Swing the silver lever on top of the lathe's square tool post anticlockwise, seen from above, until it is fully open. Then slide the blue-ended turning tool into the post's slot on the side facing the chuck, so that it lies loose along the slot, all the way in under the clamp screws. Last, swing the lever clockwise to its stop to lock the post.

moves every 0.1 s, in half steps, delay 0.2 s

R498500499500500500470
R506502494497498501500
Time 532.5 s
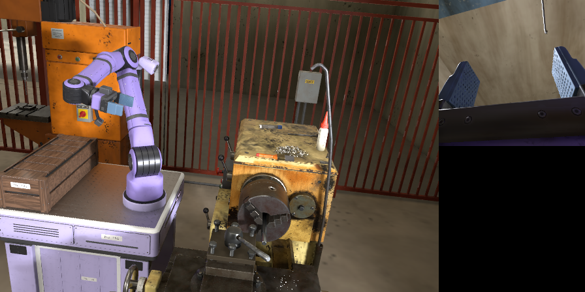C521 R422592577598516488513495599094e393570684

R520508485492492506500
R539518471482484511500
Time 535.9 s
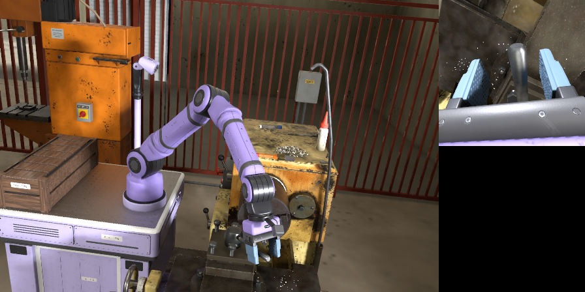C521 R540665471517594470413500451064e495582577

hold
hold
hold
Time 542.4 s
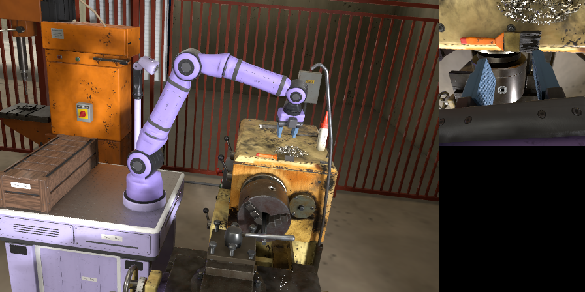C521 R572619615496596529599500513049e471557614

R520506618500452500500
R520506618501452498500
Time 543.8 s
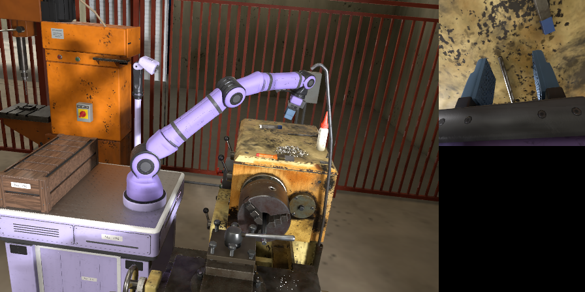C521 R591625705472596504512500599049e514588648

R509504543500482500500
R502500520500490500500e508542547
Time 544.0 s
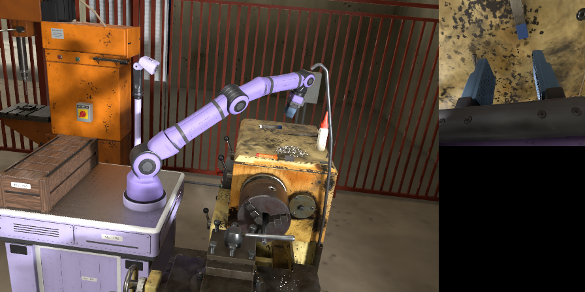C521 R593626715473596500498500600049e519598659

R497498508
hold
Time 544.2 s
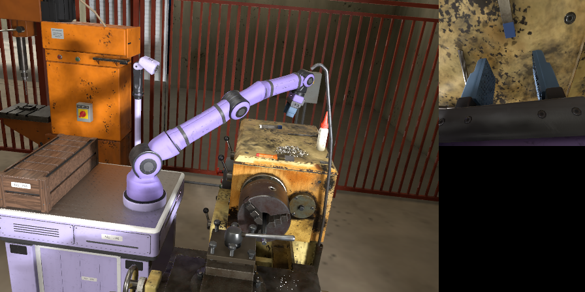C521 R594626719472596498492500600049e521606667

hold
hold
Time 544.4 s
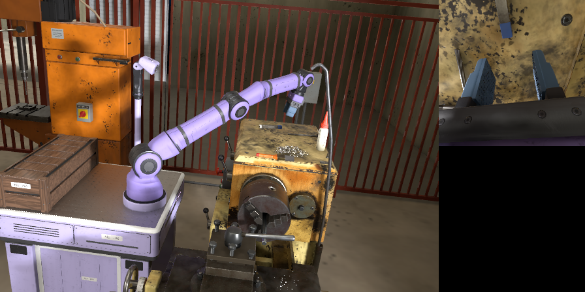C521 R594626720473596498491500600049e521608670

hold
hold
R498498493
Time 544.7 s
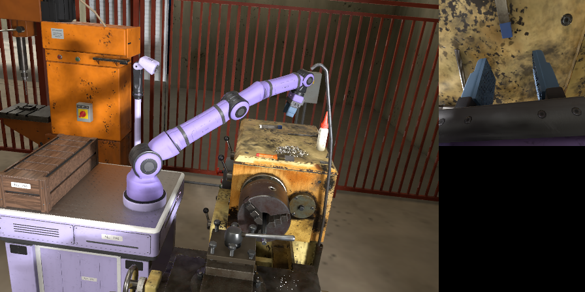C521 R594626720473596498491500600049e521608670

hold
R497498495
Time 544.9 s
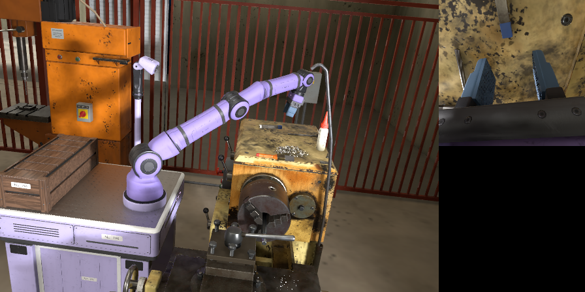C521 R594626719473596498491500600049e521608670

hold
R498498499
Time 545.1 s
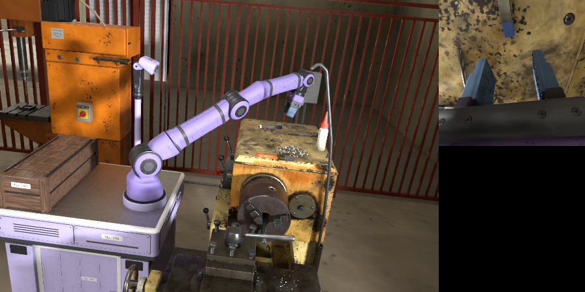C521 R594626719473596498491500600049e521607669

hold
R490506499499500502500
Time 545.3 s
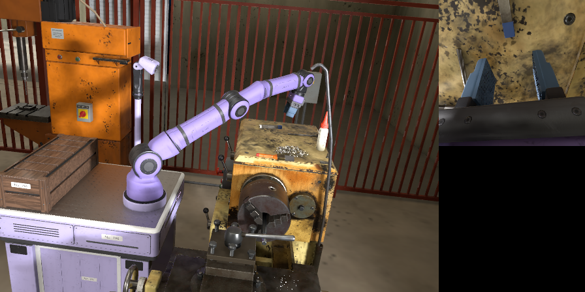C521 R594626719473596498491500600049e521607669

R480516496499500504500
R470530494500502506500
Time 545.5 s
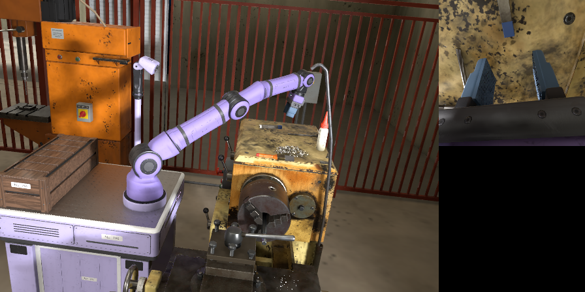C521 R594627719472596498491500600049e521607669

R463542492499502508500
R462544494499500508500
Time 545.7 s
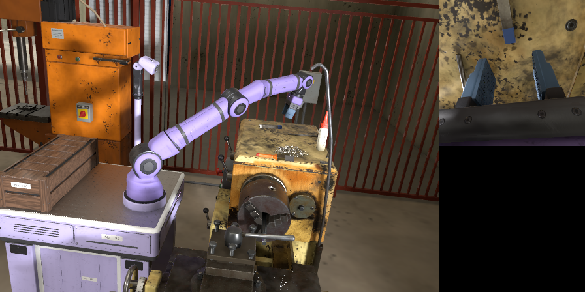C521 R591629718471596497491500600049e520603667

R472542495
R484534499
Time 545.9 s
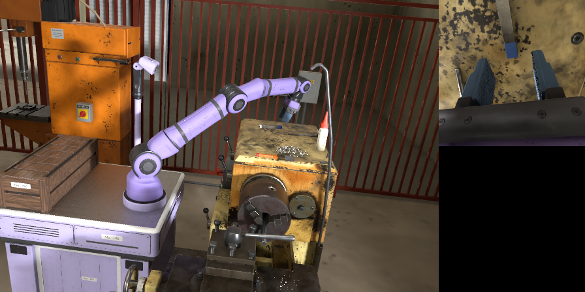C521 R587635717467594497492500600049e518598663

R490522499
R494510498
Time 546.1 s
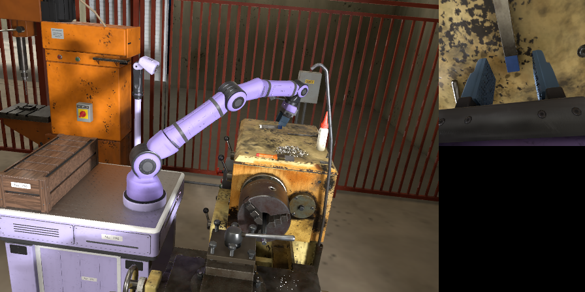C521 R585640717466594497492500600049e516595660

hold
hold
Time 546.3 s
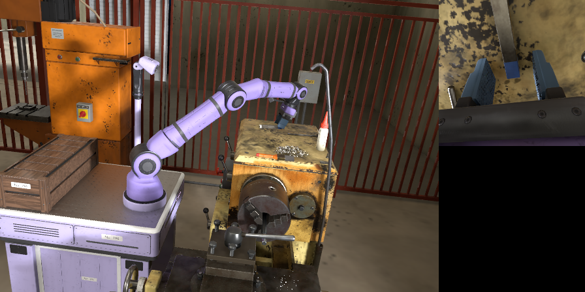C521 R584642717466594497492500600049e516594659

hold
hold
R497498501
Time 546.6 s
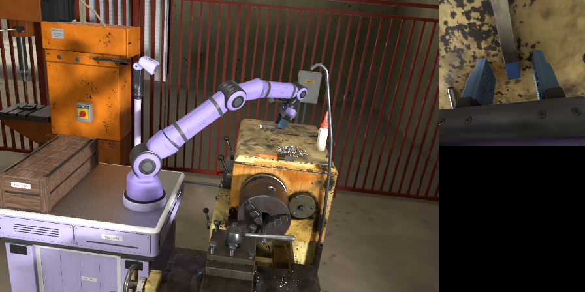C521 R584642717466594497492500600049e516594659

R497498503
hold
hold
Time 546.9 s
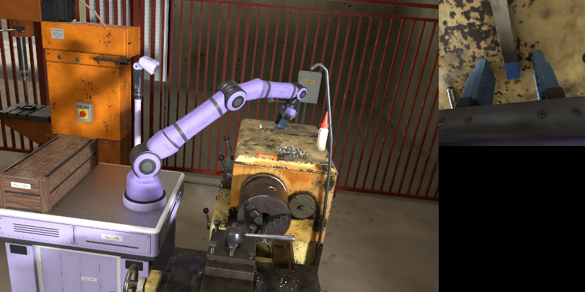C521 R584642717466594497492500600049e516594659

R494500498
R492504499500502500500
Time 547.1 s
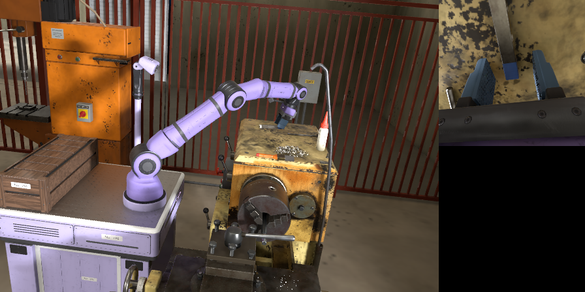C521 R584642718466594497492500600049e516594659

hold
hold
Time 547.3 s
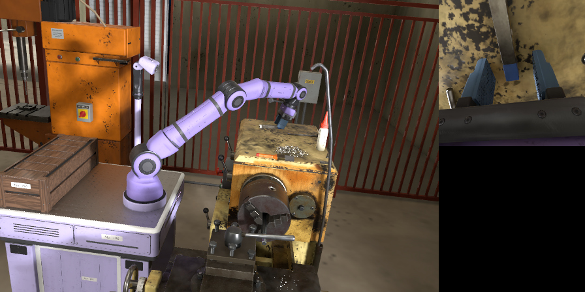C521 R584643717466594497492500600049e516594659

hold
R498498499500500500460
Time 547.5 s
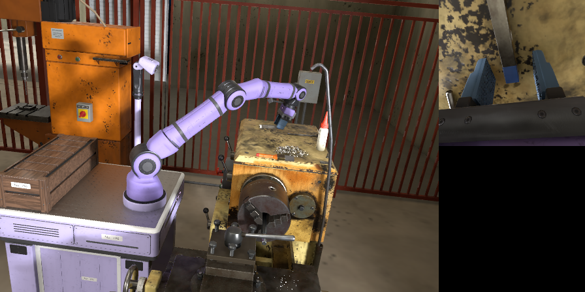C521 R584643718466594498493500600049e516593659

R498498499500500500460
R498498499500500500460
R496498499500500500476
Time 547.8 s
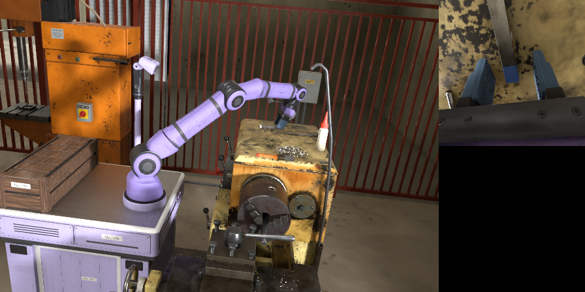C521 R584643718466594498493500600046e516594659

hold
R498498499
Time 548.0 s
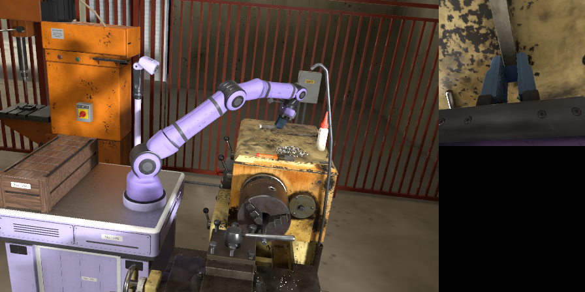C521 R584643718466594498493500600016e516594659

R498488499
R498472499
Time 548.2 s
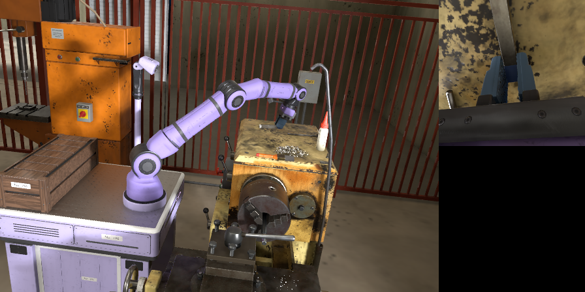C521 R584643718466594498493500600016e516593659

R497446497
R496420494500502500500
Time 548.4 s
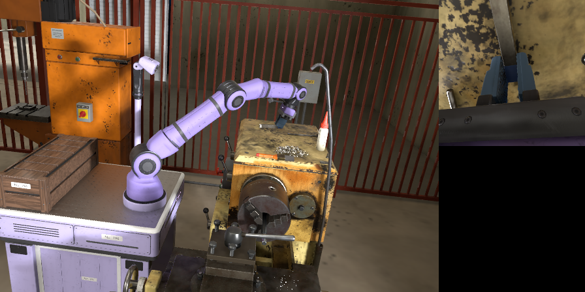C521 R584642718466594498493500600016e516594659

R486410479499510502500
R474414458499522502500
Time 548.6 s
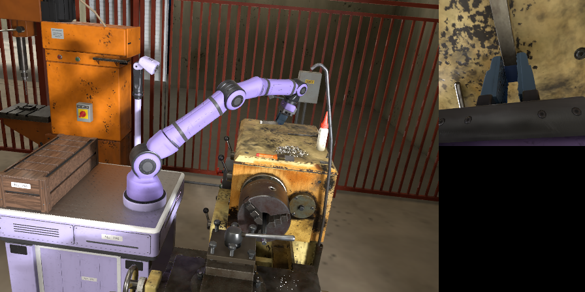C521 R584635717466594498493500600016e515593659

R465432434500534500500
R457460420500544500500
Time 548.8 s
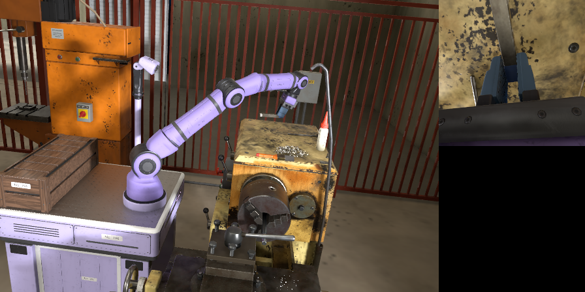C521 R582626714466594499498500600016e514591659

R453484411500548500500
R452494408500548500500e419426438
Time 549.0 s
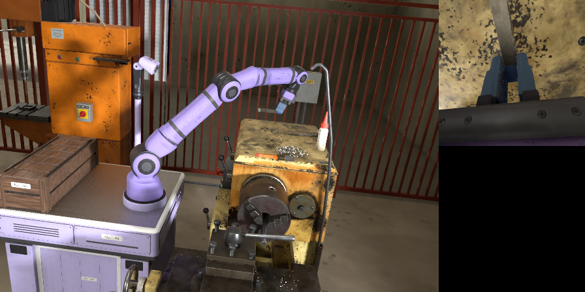C521 R578619706466594505513500599016e508583652

R452496408499548502500
R453498411499548502500
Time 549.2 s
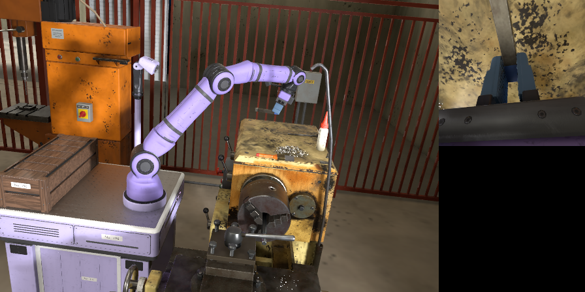C521 R573619697468594511532500595016e500574643

R454500409500548500500
R452498408500548500500
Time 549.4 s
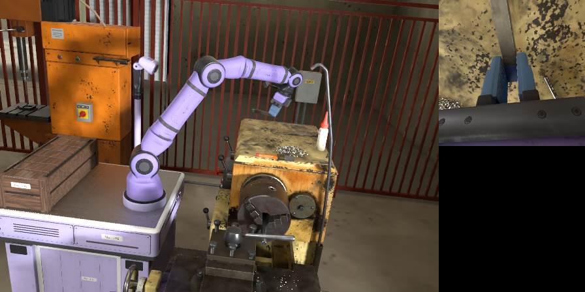C521 R568619687470594517549500587016e490566637

R454498409499548502500
R454498409499548502500
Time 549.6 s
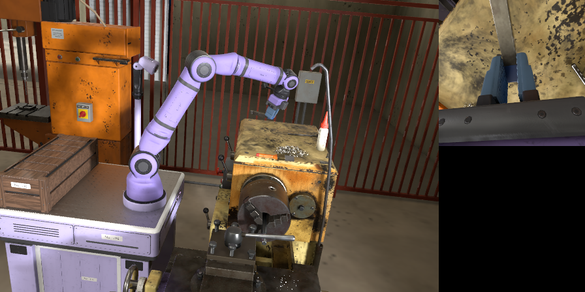C521 R563620676474594522565500576016e481560632

R454498409500548500500
R454498409500548500500
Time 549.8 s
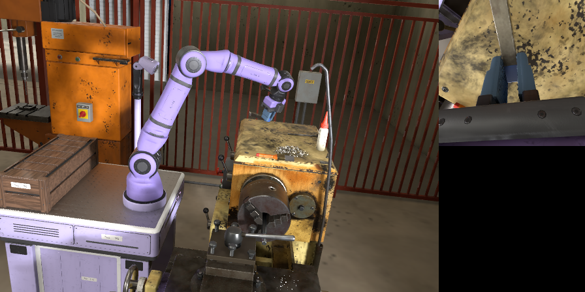C521 R558620666478594527578500563016e472556629

R453500407499548502500
R455500407499548502500
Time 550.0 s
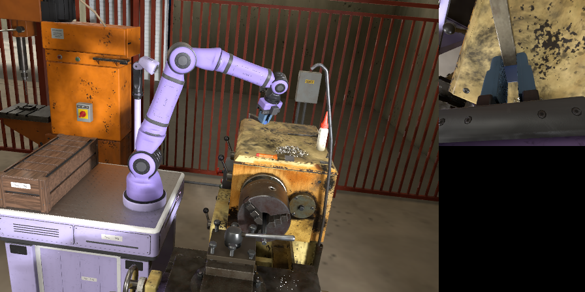C521 R553620656484594530588500547016e463553627

R456500410500548500500
R454500409498548499500
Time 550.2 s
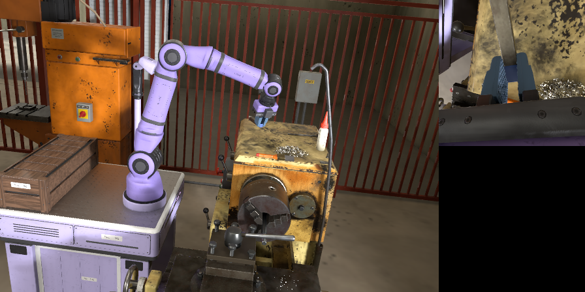C521 R548621646490594533596500530016e454551625

R453500407498548499500
R455500407500548500500
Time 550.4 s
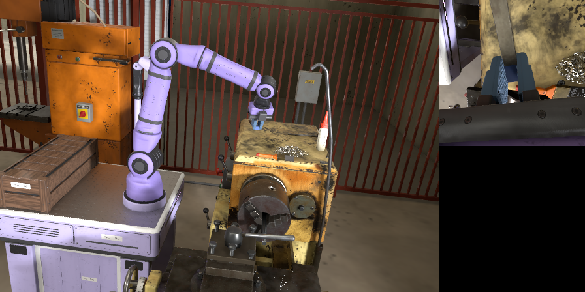C521 R544621636496594534599500511016e447549625

R456500410500548500500
R454502409500548500500
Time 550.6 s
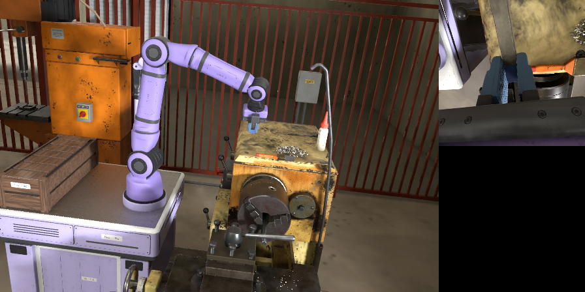C521 R539621625503594534600500492016e440549625

R454506409500548500500
R454510409500548500500
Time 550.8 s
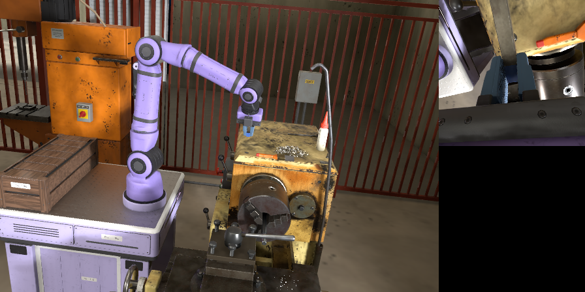C521 R534622615509594533597500474016e434548626

R454514409500548500500
R453518411500548500500
